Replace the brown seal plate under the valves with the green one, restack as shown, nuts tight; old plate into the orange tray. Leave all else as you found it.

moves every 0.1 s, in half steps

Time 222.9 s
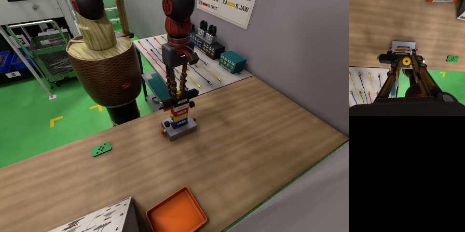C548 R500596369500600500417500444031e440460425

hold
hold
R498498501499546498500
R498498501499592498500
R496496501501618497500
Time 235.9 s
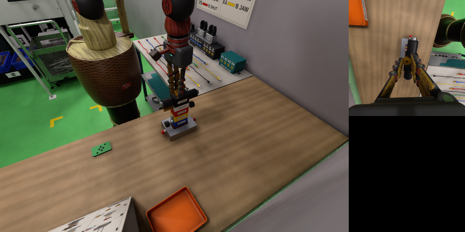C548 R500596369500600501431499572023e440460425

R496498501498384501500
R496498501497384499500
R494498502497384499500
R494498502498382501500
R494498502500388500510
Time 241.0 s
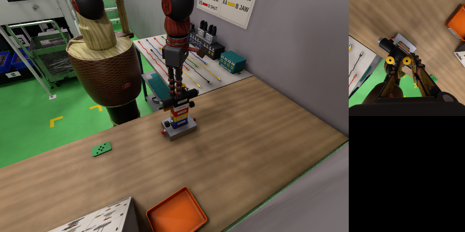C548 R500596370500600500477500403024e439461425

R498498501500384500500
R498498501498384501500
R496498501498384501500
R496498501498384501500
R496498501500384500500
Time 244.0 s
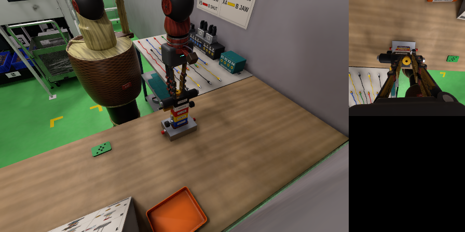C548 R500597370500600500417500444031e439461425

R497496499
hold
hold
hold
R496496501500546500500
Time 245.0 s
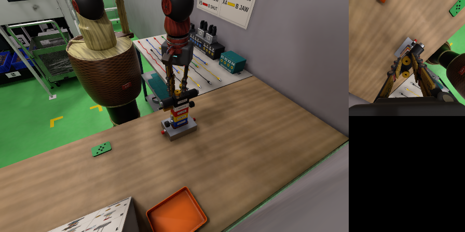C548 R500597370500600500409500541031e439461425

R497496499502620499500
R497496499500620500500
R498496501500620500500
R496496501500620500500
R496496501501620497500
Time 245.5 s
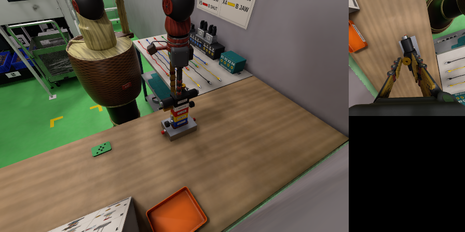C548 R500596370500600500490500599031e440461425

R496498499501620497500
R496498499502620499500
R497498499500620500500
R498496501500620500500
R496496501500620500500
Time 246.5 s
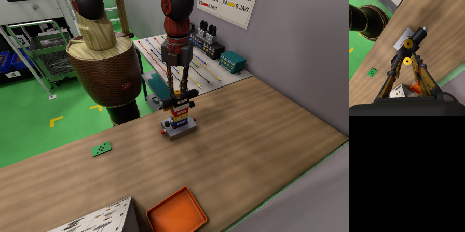C548 R500596369500600500592500460031e439461425

R498498501502620499500
R498498501501620497500
R497496499499620498500
R496496501500620500500
R496496501502620499483
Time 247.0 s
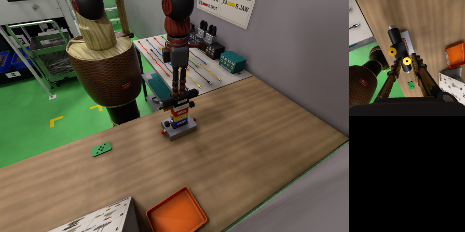C548 R500597370500600500511500401031e439461425

R498496501501620497500
R497496499499612498500
R496496501500574500500
R496498501
hold
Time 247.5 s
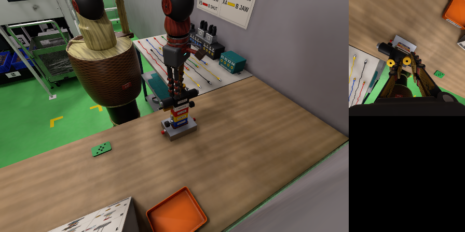C548 R500596370500600500450500413024e439461425

hold
hold
hold
R497498499500454500500
R497498499500408500500
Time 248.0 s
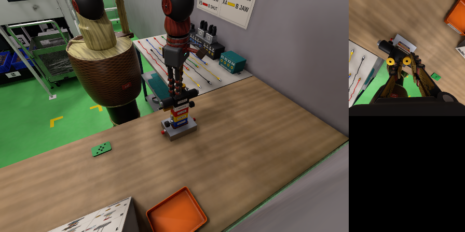C548 R500596370500600500468500405023e439461425

R497498499500384500500
R498498501498382501500
R498498501498382501500
R498498501498380501500
R496498501500380500500
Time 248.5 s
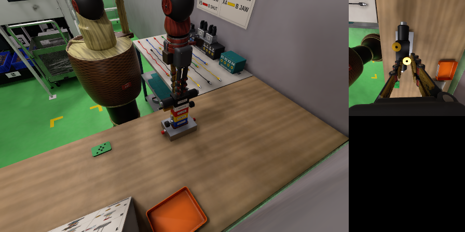C548 R500596369500600500564500423023e439461425

R496496501500382500500
R496496501500382500500
R497496503498382501500
R497496503498380501500
R495496504500380500500
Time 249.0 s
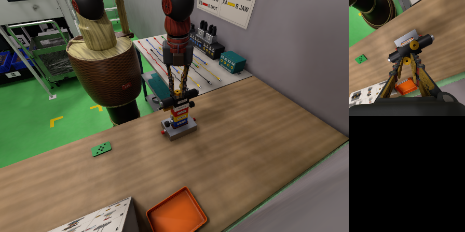C548 R500596369500600499599500516023e439461426

R495496504501382502500
R494494502501382502500
R494494502501382502500
R494494502499380503500
R494494502499380503500
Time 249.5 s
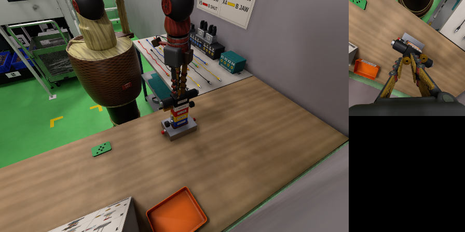C548 R500596369501600500537500593023e439461426

R494494502499380503500
R494494502499382503500
R494492502498382501500
R494494500498382501500
R494496500498388501500
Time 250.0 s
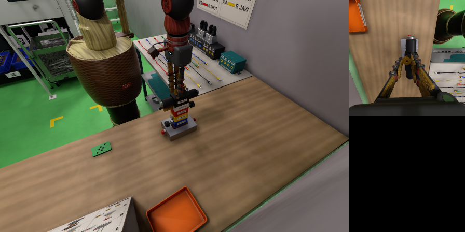C548 R500596370500600500440500580023e439460426

R496498499500426500500
hold
hold
hold
R497486499
R494474500
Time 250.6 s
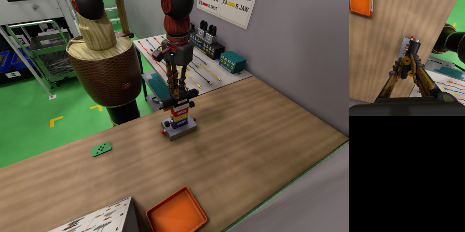C548 R500595370500600500424500565023e439460426

R483462500500508500500
R462462500500516500500
R435478495500526500500
R410504491500532500500
R402536487501536502500
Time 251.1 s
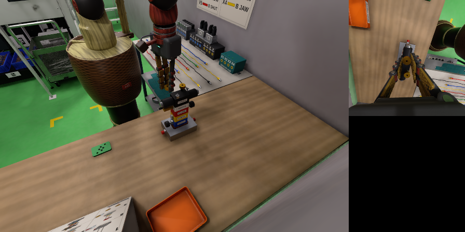C548 R489590369501600500435500576023e431456429

R411556482500538500500
R423578480501538502500
R436586476500538500500
R448596478498538501500
R458598477498538501500
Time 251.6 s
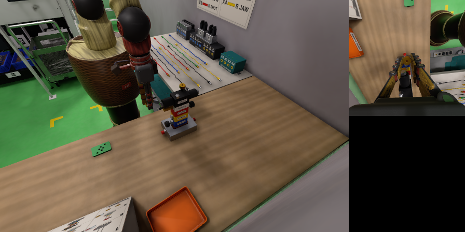C548 R471610363501600501463499593023e429462419

R467602480498538501500
R476602479498538501500
R484606478498538501500
R490606478497538499500
R495608480497538499500
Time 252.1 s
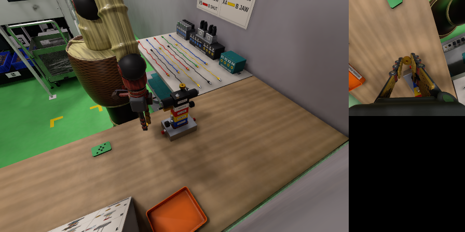C548 R465637357500600501496499600023e435478404

R499604485497538499500
R501588491497532499500
R501566496497524499510
R500542500
R500524500499504498500
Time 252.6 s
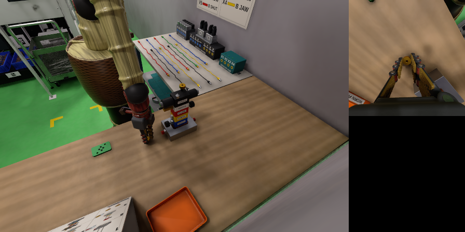C548 R465657355500600500520500598023e440493394

R501510502
hold
hold
hold
hold
hold
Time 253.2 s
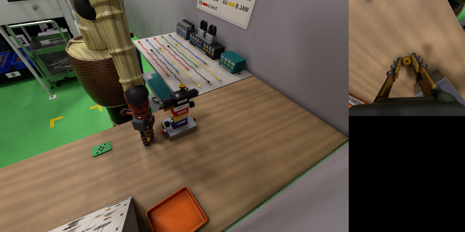C548 R465659355500600500520500598033e440495393

R501476502
R499452504500502500500
R500420511498514501500
R497404527500526500500
R500394538500534500500
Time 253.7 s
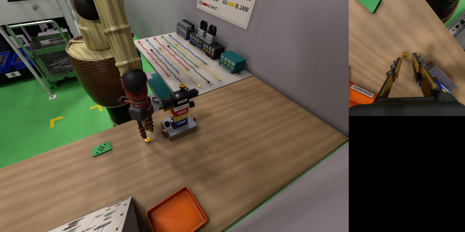C548 R465643358501600499531500595034e437484400

R502398548502536499500
R509402550502536499500
R513404550503536501500
R522402550503536501500
R525402548502536499500
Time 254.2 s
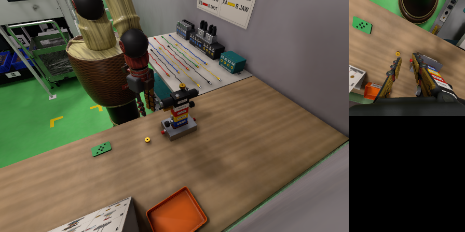C548 R468619370500600499559501581034e431466417

R533402546502536499500
R540404541502534499500
R550408535503534501500
R559414530503536501500
R571422526504536499500
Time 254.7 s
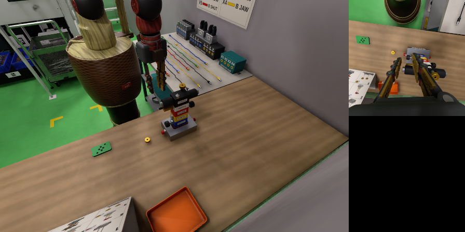C548 R480597379500600499581501559034e427455433

R581434520504536499500
R591454513502536499500
R595474505502534499500
R580494500501526497500
R558504497501520497500
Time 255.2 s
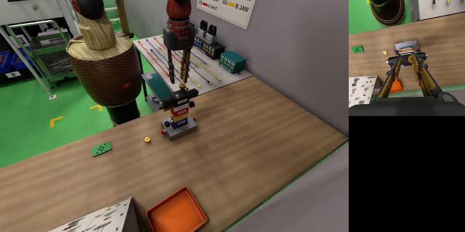C548 R502590381500600500594501535034e435456434

R529506498
hold
R496496501499500498500
hold
hold
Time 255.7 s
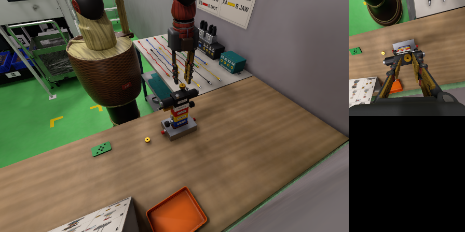C548 R504590381500600500595500532034e438457433

Re519496487
hold
hold
hold
R498510501
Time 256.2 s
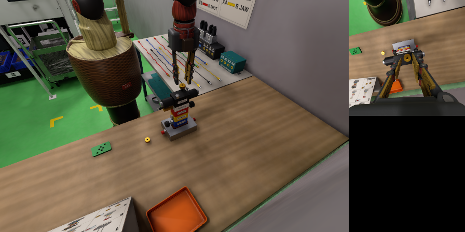C548 R505591381500600500595500532034e439456432

R500522500500500500480
R502530499
R501522497
R498514501
hold
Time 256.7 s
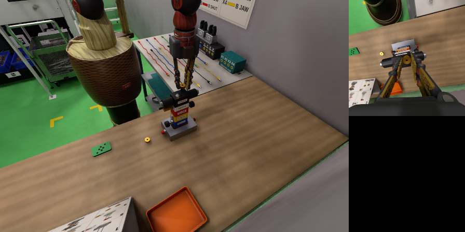C548 R505596381500600500595500532025e441459430

hold
hold
hold
R499500503500454500500
R497500503500408500500
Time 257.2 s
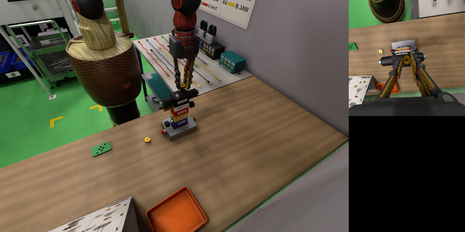C548 R505596381500600500587500549024e442459430

R496500501500382500500
R496500501500380500500
R496500501500378500500
R496500501498378501500
R494500502498378501500
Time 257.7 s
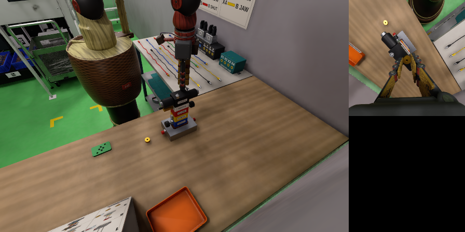C548 R506596381501600500502500600024e441459430

R494500500498378501500
R494500500498378501500
R495500498498380501500
R495500498498380501500
R495500498498378501500
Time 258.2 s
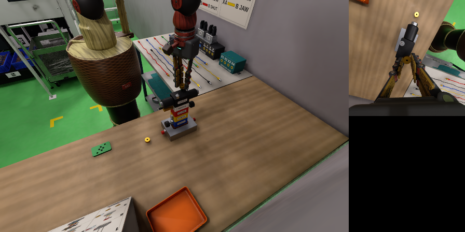C548 R505596381500600501415500553024e441459430

R495500498497378499500
R495500498497378499500
R497500497497378499500
R497500497497382499510
R497500497497406499507
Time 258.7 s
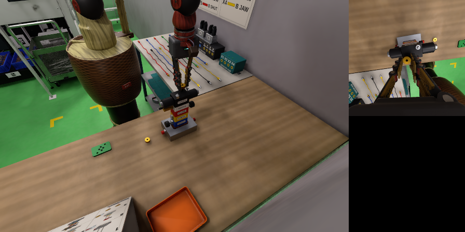C548 R505596381500600501411500455024e441459430

R497500497497434499500
R497500497498464501500
hold
Re509494495
hold
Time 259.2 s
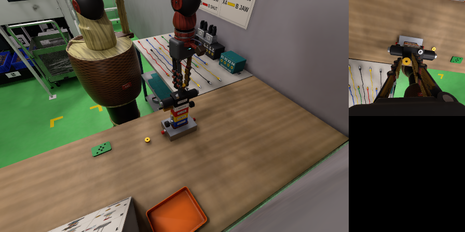C548 R505597381500600500423500436031e441459430

hold
hold
hold
R498496501499546498500
R498496501501592497500
R496496501501618497500
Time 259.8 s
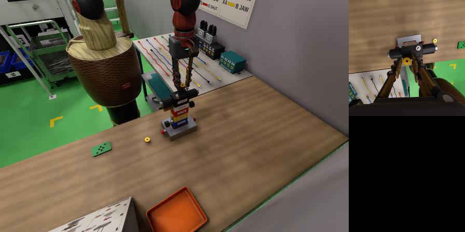C548 R505596381501600500404501471031e441458430

R496496499502620499500
R496498499500620500500
R497498499500620500500
R498498501502620499500
R498496501502620499500
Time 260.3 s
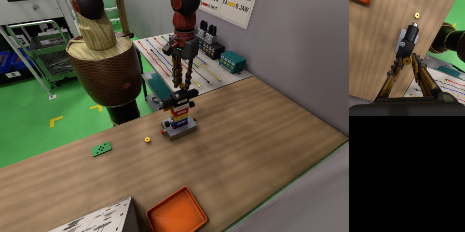C548 R505597381500600500427500568031e441458430

R496496499502620499500
R496496499500620500500
R496496501500620500500
R498496501499620498500
R498496501501620497500
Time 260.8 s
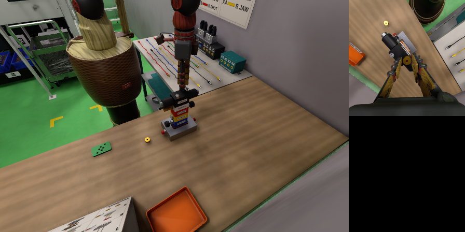C548 R505596381500600499522501598031e441458430

R496498499502620499500
R496498499502620499500
R497498499502620499500
R498496501499620498500
R496496501500620500500
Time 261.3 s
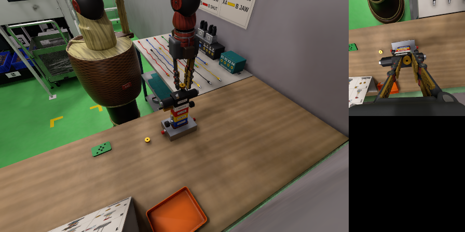C548 R505597381500600500595500530031e441459430

R496496501502620499500
R496498501502620499500
R496498499501620497500
R498496501499620498500
R498496501500620500500
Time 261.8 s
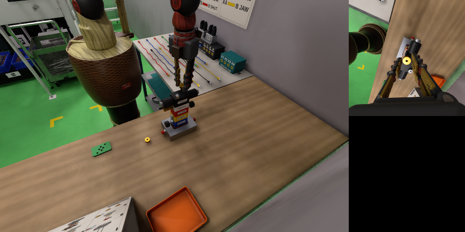C548 R505596381500600500574500433031e441459430

R496496501502620499500
R496498499502620499500
R496496499499620498483
R498496501500620500500
R498496501499612498500
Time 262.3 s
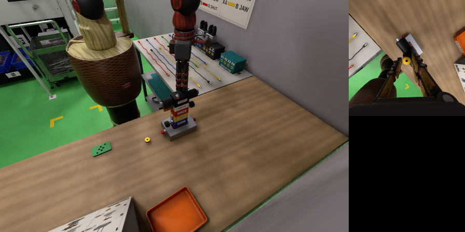C548 R505596381500600500479500402031e441459430

R498498501500574500500
hold
R496496499500506500500
hold
hold
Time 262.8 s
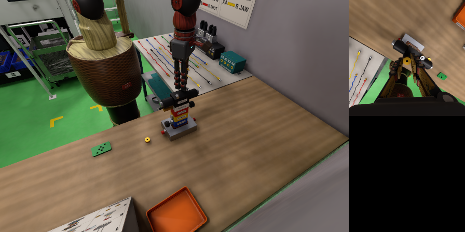C548 R505597381500600500457500410024e441459430

hold
hold
R496496499500454500500
R496496499500408500500
R496496499500384500500
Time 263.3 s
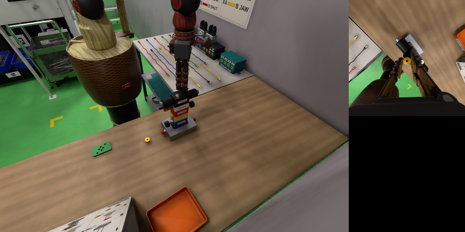C548 R505597381500600500495500400023e441459430

R496496499498382501500
R497496499498382501500
R497496499498382501500
R497496499498382501500
R497496499498382501500
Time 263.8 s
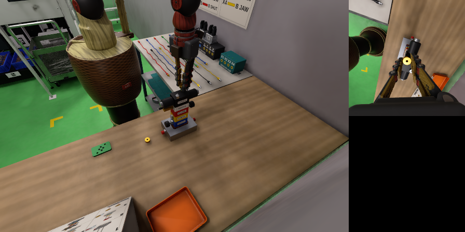C548 R505596381500600500582500443023e441459430

R497498499498384501500
R497498499499384498500
R497498499500384500500
R497498499498384501500
R497498499498384501500
